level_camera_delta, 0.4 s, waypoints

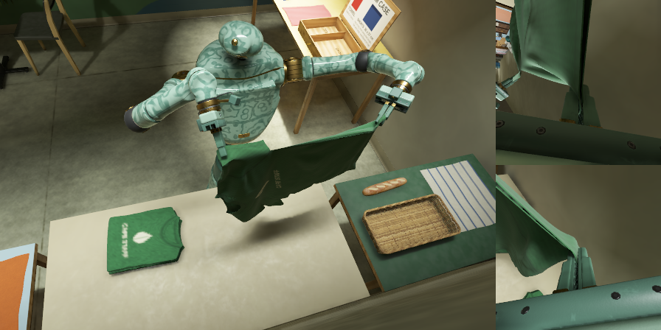R -18 706 463, 34 58 -74, -17 -74 -65, 3. L 506 716 622, -54 35 -77, 76 -19 -62, 3. Base. Camera 2293, 7 86 51, 100 -8 0

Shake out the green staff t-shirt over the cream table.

R500512500501499501501 L502486500499500500501 B500501500
